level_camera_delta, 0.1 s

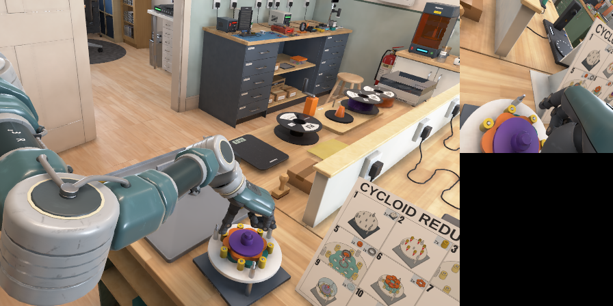R 103 516 562, 2 100 0, 97 -2 23, 71, tips 15 -12 123, 15 104 124, 6 44 74, -10 40 66, -21 40 59. Base. Camera 659, 6 51 86, 99 -12 0

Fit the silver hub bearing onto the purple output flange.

R495484512500502500483t500512501i500485500m500500500r500500500l500500500 B500500500
